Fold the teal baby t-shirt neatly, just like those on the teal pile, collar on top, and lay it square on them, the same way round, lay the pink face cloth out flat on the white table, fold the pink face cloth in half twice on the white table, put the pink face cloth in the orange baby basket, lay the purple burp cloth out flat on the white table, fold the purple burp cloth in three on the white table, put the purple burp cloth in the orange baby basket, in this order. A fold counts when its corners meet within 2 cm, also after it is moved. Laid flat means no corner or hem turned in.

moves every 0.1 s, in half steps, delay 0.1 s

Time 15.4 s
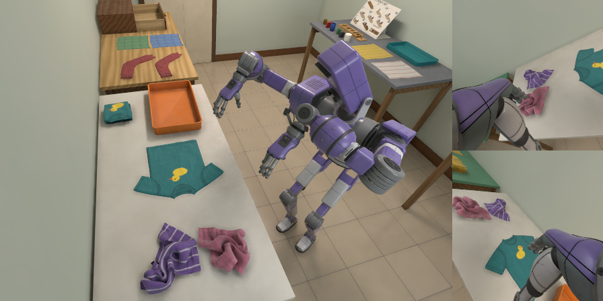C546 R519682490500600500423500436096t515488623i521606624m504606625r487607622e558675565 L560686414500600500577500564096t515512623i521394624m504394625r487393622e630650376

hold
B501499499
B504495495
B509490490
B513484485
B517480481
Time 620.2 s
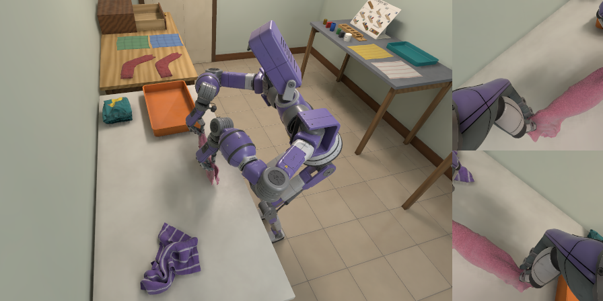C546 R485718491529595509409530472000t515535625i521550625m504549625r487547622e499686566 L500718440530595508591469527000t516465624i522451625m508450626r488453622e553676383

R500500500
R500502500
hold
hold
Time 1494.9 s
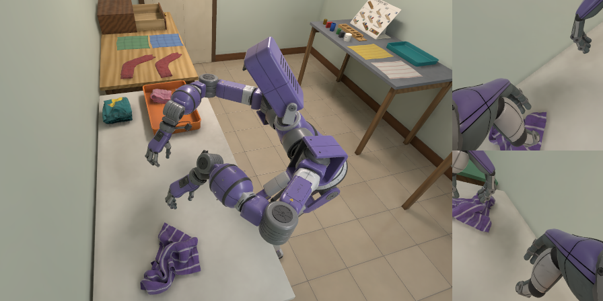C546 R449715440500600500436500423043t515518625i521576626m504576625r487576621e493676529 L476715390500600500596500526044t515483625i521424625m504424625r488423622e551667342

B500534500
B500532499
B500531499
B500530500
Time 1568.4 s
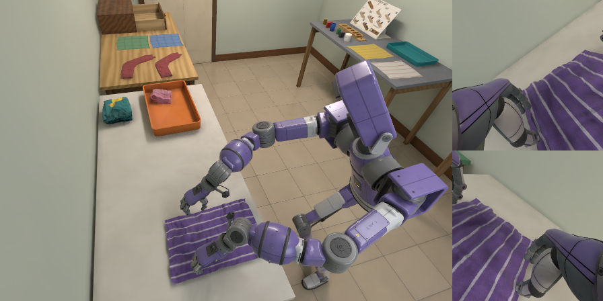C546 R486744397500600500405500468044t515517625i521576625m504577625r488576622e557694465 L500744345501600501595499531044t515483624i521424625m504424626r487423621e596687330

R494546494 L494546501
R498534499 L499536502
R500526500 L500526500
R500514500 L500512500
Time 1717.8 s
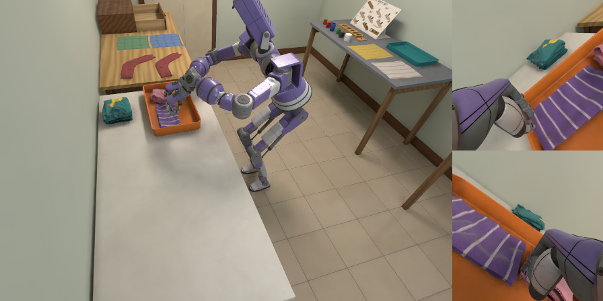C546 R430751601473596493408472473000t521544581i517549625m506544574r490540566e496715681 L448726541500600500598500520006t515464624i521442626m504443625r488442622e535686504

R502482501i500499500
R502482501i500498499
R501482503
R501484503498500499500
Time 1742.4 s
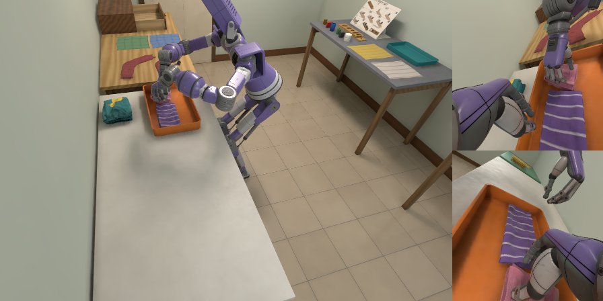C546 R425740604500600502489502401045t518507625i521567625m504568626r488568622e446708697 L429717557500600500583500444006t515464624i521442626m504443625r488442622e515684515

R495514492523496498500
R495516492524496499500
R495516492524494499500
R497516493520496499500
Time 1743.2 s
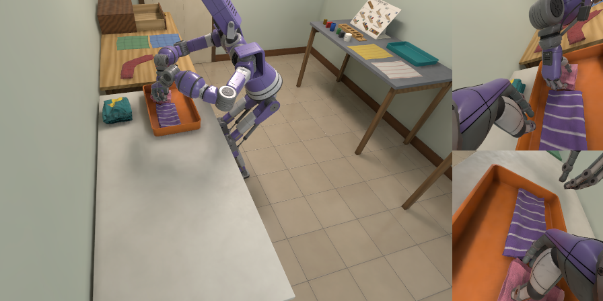C546 R424745603501597526494526404045t518507625i521567625m504568626r488568622e442704684 L429717557500600500583500444006t515464624i521442626m504443625r488442622e515684515

hold
R500504500
R500510500
R500514500
R500514500
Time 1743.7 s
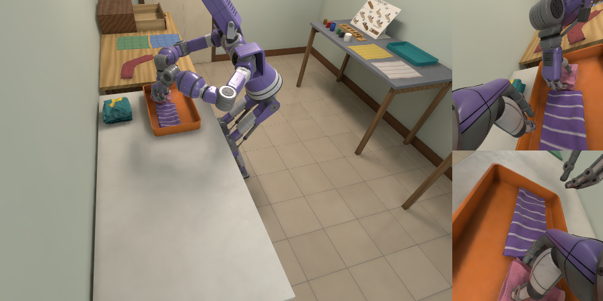C546 R424746603501597526494526404045t518507625i521567625m504568626r488568622e442704684 L429717557500600500583500444006t515464624i521442626m504443625r488442622e515684515

R500514500
R500512500498500499500
hold
hold
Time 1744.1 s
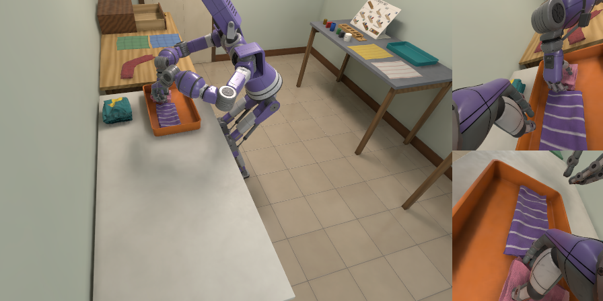C546 R424749603501597526494526404045t518507625i521567625m504568626r488568622e443706684 L429717557500600500583500444006t515464624i521442626m504443625r488442622e515684515

hold
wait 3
R502502501
R504502501
R507500500
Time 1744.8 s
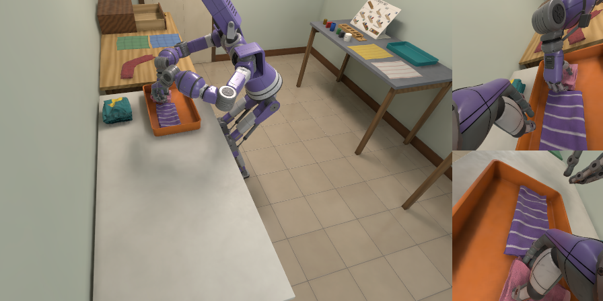C546 R424749603502597525494525403045t518507625i521567625m504568626r488568622e443706684 L429717557500600500583500444006t515464624i521442626m504443625r488442622e515684515

R507500500
R509500501
R508502503
R508500503503502499500
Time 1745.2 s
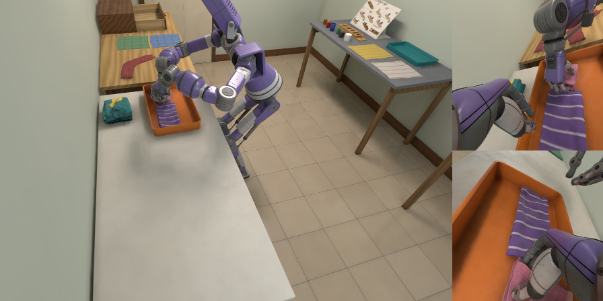C546 R426749603501597525494525403045t518507625i521567625m504568626r488568622e443706685 L429717557500600500583500444006t515464624i521442626m504443625r488442622e515684515

R506500502
R507500500500500500500
hold
R504500501
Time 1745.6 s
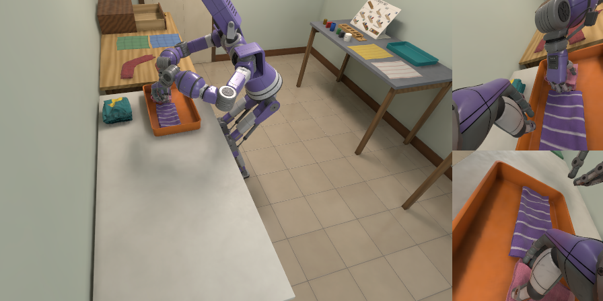C546 R427749603502597526494526404046t518507625i521567625m504568626r488568622e443707685 L429717557500600500583500444006t515464624i521442626m504443625r488442622e515684515

hold
hold
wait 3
R500496500
R500490500497500501500
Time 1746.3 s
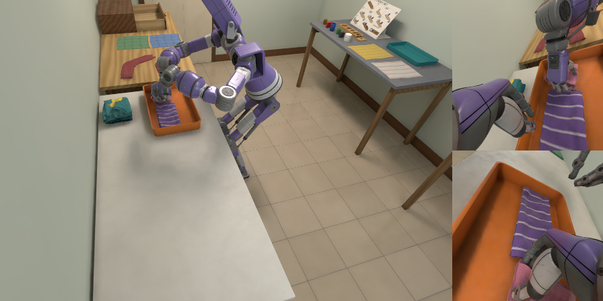C546 R428749603502597526494526404046t518507625i521567625m504568626r488568622e443707685 L429717557500600500583500444006t515464624i521442626m504443625r488442622e515684515

R500488500
R501488503497500501500
R502486501497500501500
R500488500496500499500
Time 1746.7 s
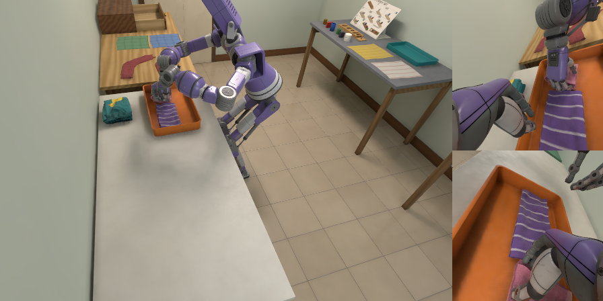C546 R428747604501597524494524403046t518507625i521567625m504568626r488568622e443706686 L429717557500600500583500444006t515464624i521442626m504443625r488442622e515684515

hold
R500498500
hold
hold
R497494501497502501500
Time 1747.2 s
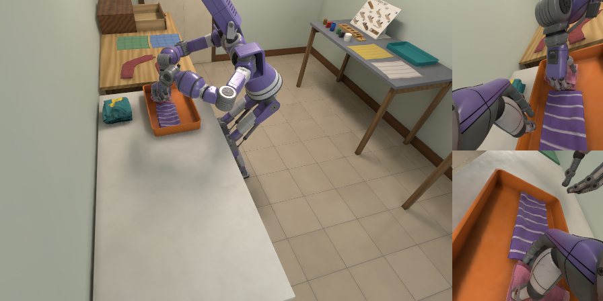C546 R428745604502597522494523403046t518507625i521567625m504568626r488568622e443706687 L429717557500600500583500444006t515464624i521442626m504443625r488442622e515684515

R493488500493506500500
R491482499489510502500
R489476498487512501500
R488474500484512502500
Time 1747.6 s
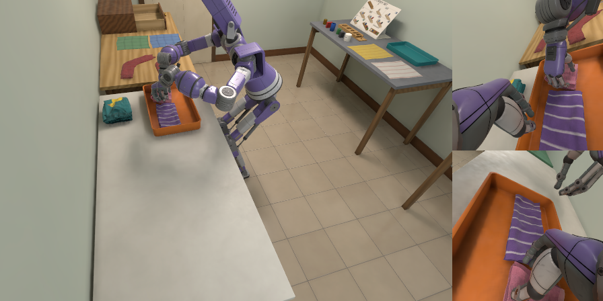C546 R426743603502599517489517402046t518507625i521567625m504568626r488568622e443706689 L429717557500600500583500444006t515464624i521442626m504443625r488442622e515684515

R488476500484512502500
R491482499489510502500
R494486498493506500500
R498492499497504501500
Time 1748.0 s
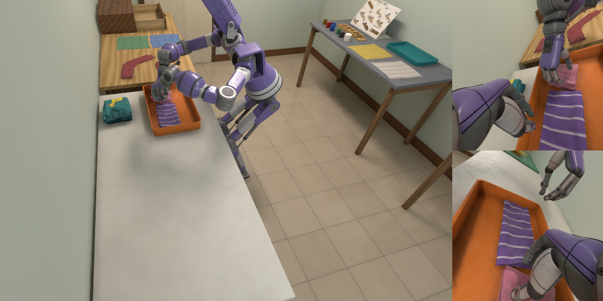C546 R424738603501600508481508402046t518507625i521567625m504568626r488568622e444706692 L429717557500600500583500444006t515464624i521442626m504443625r488442622e515684515

R500498500
hold
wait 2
Rt502514500
Rt502518500
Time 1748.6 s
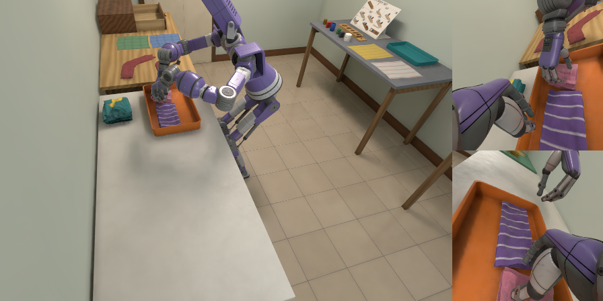C546 R424738602501600507480507402045t518507625i521567625m504568626r488568622e444706692 L429717557500600500583500444006t515464624i521442626m504443625r488442622e515684515

hold
hold
hold
hold
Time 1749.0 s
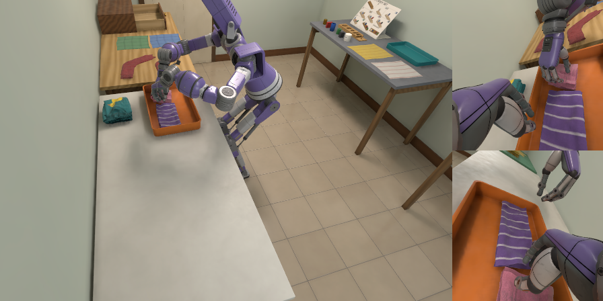C546 R424738602501600507480507402028t520524625i521567625m504568626r488568622e444706692 L429717557500600500583500444006t515464624i521442626m504443625r488442622e515684515

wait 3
R500502500
R502504501503498499500
R504508501506498499500
R506508499506498499500
R507510500508498498500
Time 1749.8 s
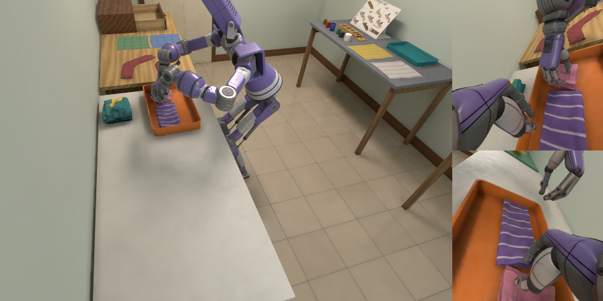C546 R425739603502600509481510402028t520524625i521567625m504568626r488568622e444706692 L429717557500600500583500444006t515464624i521442626m504443625r488442622e515684515

R507510500508498498500
R508512498508498498500
R509514501508498498500
R509514501510498499500
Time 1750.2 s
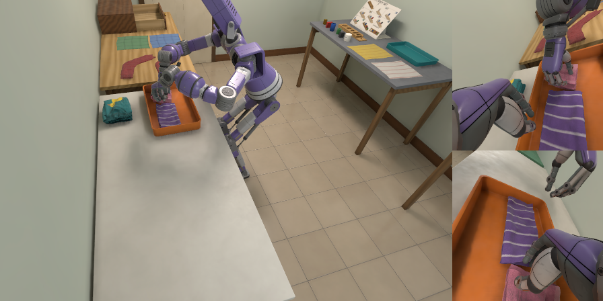C546 R426741603503599515482515403028t520524625i521567625m504568626r488568622e444706690 L429717557500600500583500444006t515464624i521442626m504443625r488442622e515684515

R507512500510498499500
R508510498508498498500
R507508500506498499500
R504508501506500499500
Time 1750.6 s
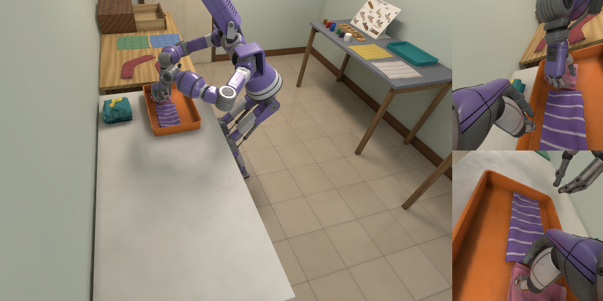C546 R428743603504598521484522404028t520524625i521567625m504568626r488568622e443706687 L429717557500600500583500444006t515464624i521442626m504443625r488442622e515684515

R503506499
hold
hold
R500500500500498500500
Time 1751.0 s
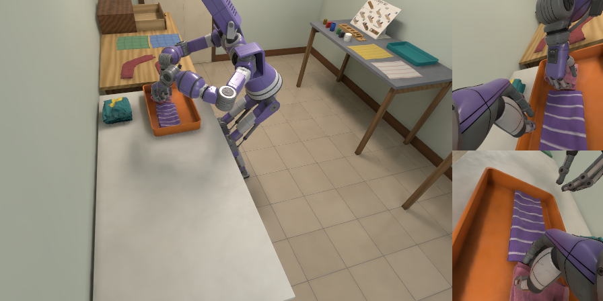C546 R429744603504597523484524404028t520524625i521567625m504568626r488568622e443706686 L429717557500600500583500444006t515464624i521442626m504443625r488442622e515684515

hold
hold
R500506500
R501514503500502500500
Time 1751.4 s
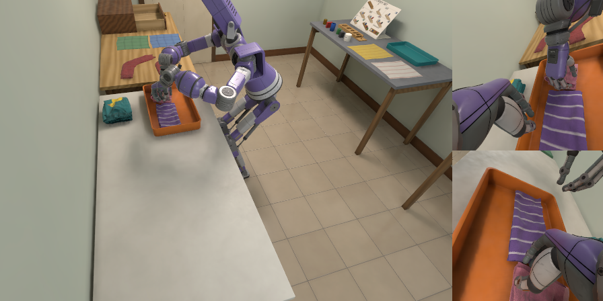C546 R429744603504597523485524404028t520524625i521567625m504568626r488568622e443706686 L429717557500600500583500444006t515464624i521442626m504443625r488442622e515684515

R501518503
R501518503
R501518503497500501500
R501518503
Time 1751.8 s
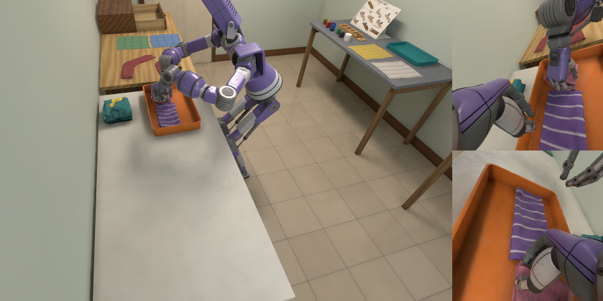C546 R429748604504597523484524404028t520524625i521567625m504568626r488568622e444707687 L429717557500600500583500444006t515464624i521442626m504443625r488442622e515684515

hold
hold
hold
R499502502494500501500
R499502502489498502500
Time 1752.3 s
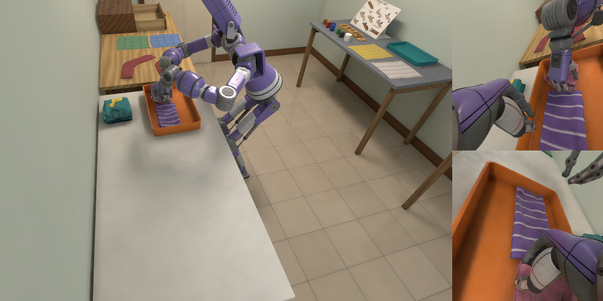C546 R429750604504597522484522404028t520524625i521567625m504568625r488568622e445709688 L429717557500600500583500444006t515464624i521442626m504443625r488442622e515684515

R499504504482496502500
R498504506476494504500
R498506506472494503500
R498506506473494504500
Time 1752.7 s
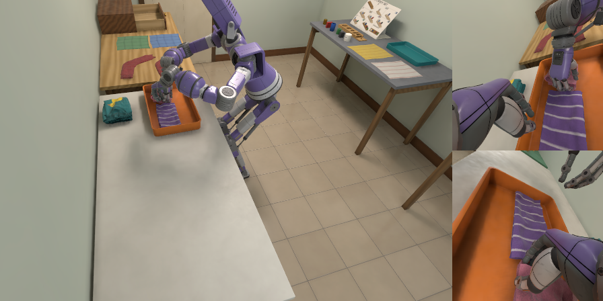C546 R428750604501599511486511402028t521524625i521567625m504567625r488568622e447712694 L429717557500600500583500444006t515464624i521442626m504443625r488442622e515684515

R499506504479494503500
R498506503484496502500
hold
hold
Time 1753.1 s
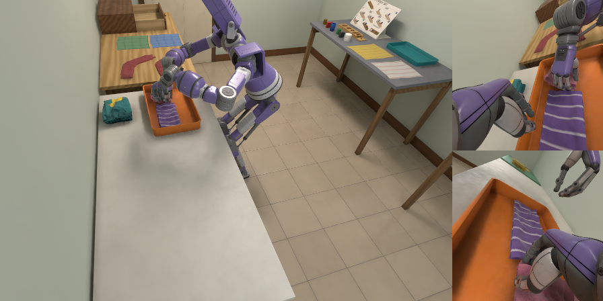C546 R428751604499600495490495401028t521524625i521567625m504567625r488568622e451715701 L429717557500600500583500444006t515464624i521442626m504443625r488442622e515684515

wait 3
Rt499512500
Rt500515500
Rt500516499
hold
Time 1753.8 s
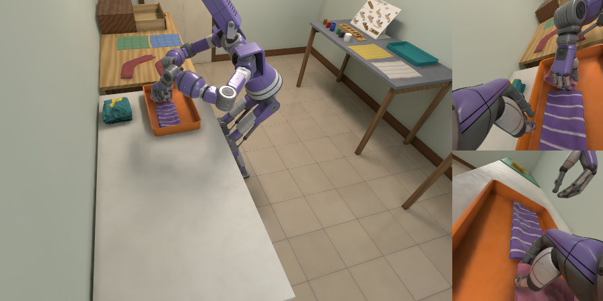C546 R428751605499600494490494401025t522527626i521567625m504568625r488568622e451715701 L429717557500600500583500444006t515464624i521442626m504443625r488442622e515684515

hold
R501506498498500499500
hold
hold
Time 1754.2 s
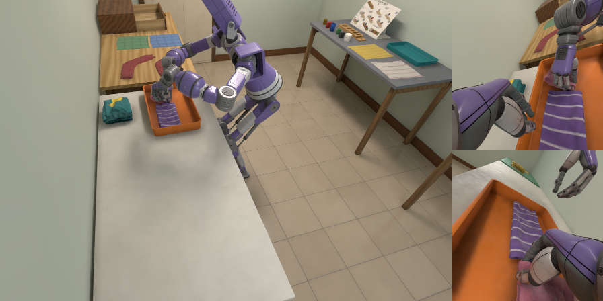C546 R428751605499600494490493401018t522534625i521567625m504568626r488568622e451715702 L429717557500600500583500444006t515464624i521442626m504443625r488442622e515684515

hold
R501500496
R501494496
R501490496500498500500
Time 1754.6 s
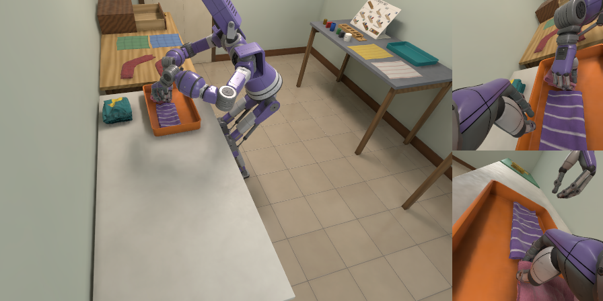C546 R428750605499600493490493401016t521536625i521567625m504568626r488568622e451715702 L429717557500600500583500444006t515464624i521442626m504443625r488442622e515684515

R501488496
R499486494
R499482494
R499482494
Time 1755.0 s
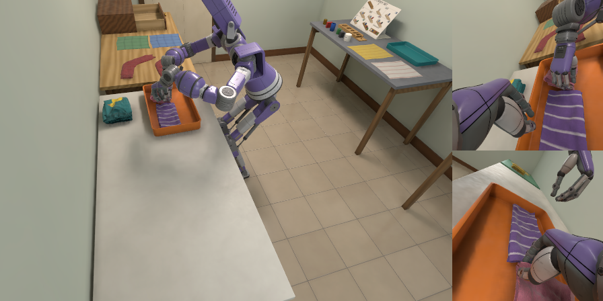C546 R428748604499600493491493401012t522540624i521567625m504568626r488568622e450714701 L429717557500600500583500444006t515464624i521442626m504443625r488442622e515684515

R501482496e491486496
R501482496503500499500
R498484496
R498488496503500499500
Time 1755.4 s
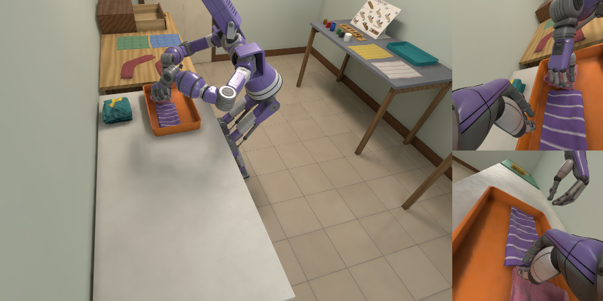C546 R428744603499600494491494401012t522541624i521567625m504568626r488568622e448712700 L429717557500600500583500444006t515464624i521442626m504443625r488442622e515684515

R498494499
hold
hold
R500498500t493487500i500499500m500498499r500498500
R500496500t493481500i500504500m500504499r500504500
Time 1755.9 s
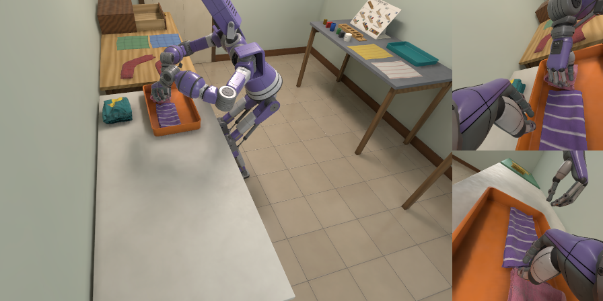C546 R428743602500600495491495401012t522541624i521567625m504568626r488568622e448711699 L429717557500600500583500444006t515464624i521442626m504443625r488442622e515684515

R498492499503502499500t495478500i500510500m500510500r500510500
R498490499t498480500i500515500m500515500r500515500
R498488499503502499500t500481500i500517500m500517500r500516500
R498486499504502501500t500482500i500517500m500517500r500516500
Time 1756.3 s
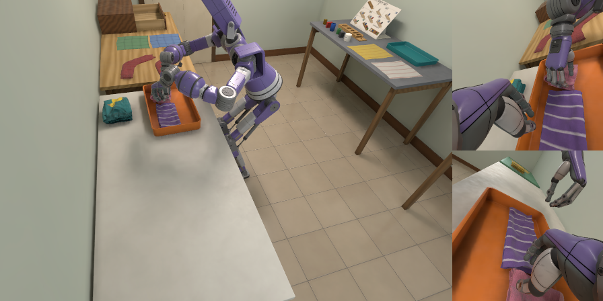C546 R428741602500600496490496401043t515518624i521576625m504577625r488577622e447710698 L429717557500600500583500444006t515464624i521442626m504443625r488442622e515684515

R497484498504502501500r500512500
R497486498504504501500
R497486498503504499500
R497486498504502498500
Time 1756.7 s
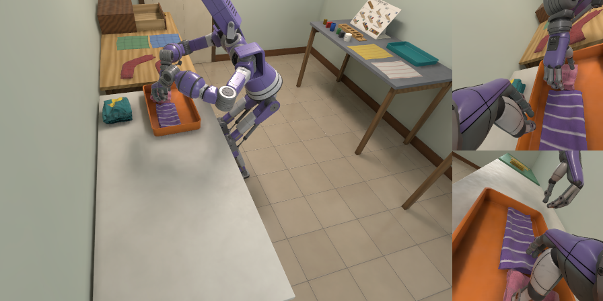C546 R427738602500600499488499401077t515501624i522593625m504593625r488593622e446708696 L429717557500600500583500444006t515464624i521442626m504443625r488442622e515684515

R494486498506504499500
R494486498
R493488500504504501500
R494488498503504499500
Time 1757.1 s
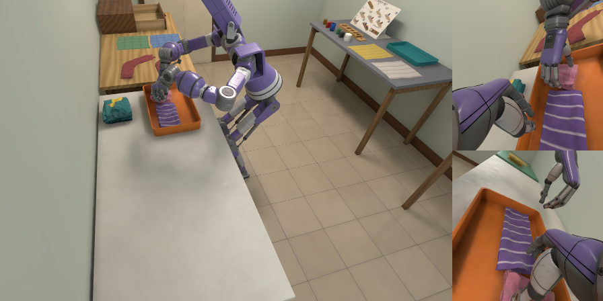C546 R426736602500600502485502401078t515500624i522593625m504593625r488594622e444706694 L429717557500600500583500444006t515464624i521442626m504443625r488442622e515684515

R492488497504504498500
R492488497504504498500
R491488499504504501500
R493490500504504501500
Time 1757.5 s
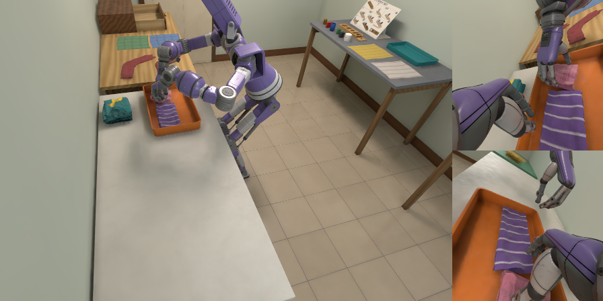C546 R425733602502600505483505402078t515500624i522593625m504593625r488594622e443704692 L429717557500600500583500444006t515464624i521442626m504443625r488442622e515684515

R496492499
R497494498
R498498499500502500500
hold
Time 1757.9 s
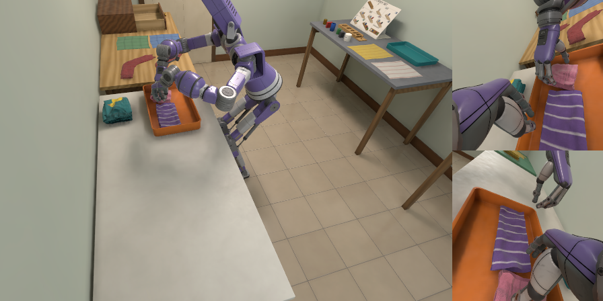C546 R423731602502600507481507402078t515500624i522593625m504593625r488594622e442703691 L429717557500600500583500444006t515464624i521442626m504443625r488442622e515684515

R500500500
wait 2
Rr500487500
Rr498486500
Rr497486500
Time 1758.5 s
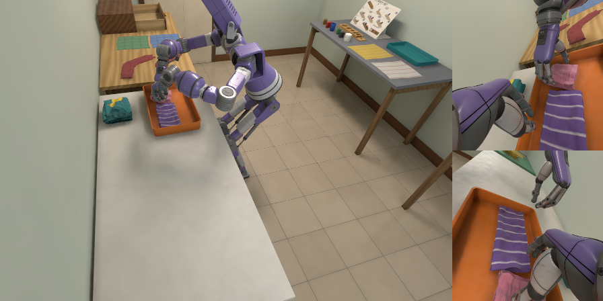C546 R423731602502600507480507402078t515500624i522593625m504593625r488587622e442703691 L429717557500600500583500444006t515464624i521442626m504443625r488442622e515684515

Rr498486498
Rr500486498
Rr501487497
Rr502487496
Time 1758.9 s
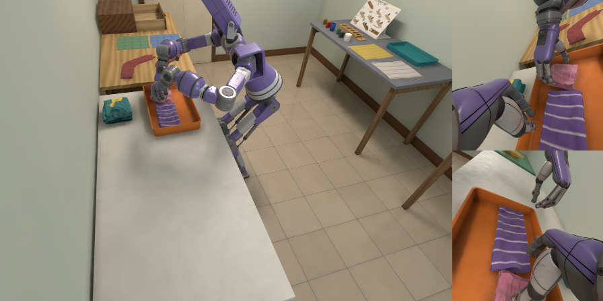C546 R423731602502600507480507402078t515500624i522593625m504593625r485569620e442702691 L429717557500600500583500444006t515464624i521442626m504443625r488442622e515684515

Rr502488495
Rr502488495
Rr501489494
Rr501489493
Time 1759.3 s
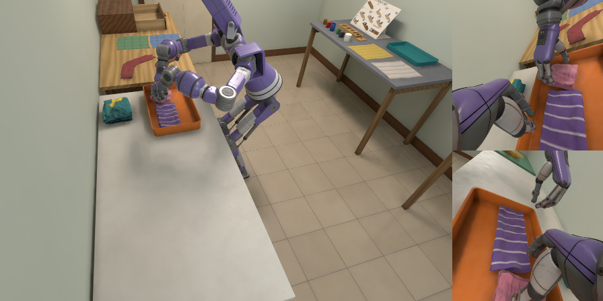C546 R423731602502600507480507402078t515500624i522593625m504593625r488554615e442703691 L429717557500600500583500444006t515464624i521442626m504443625r488442622e515684515

Rr501490493
Rr502490492
R501502503r502491492
R503506507502498501500r502492491
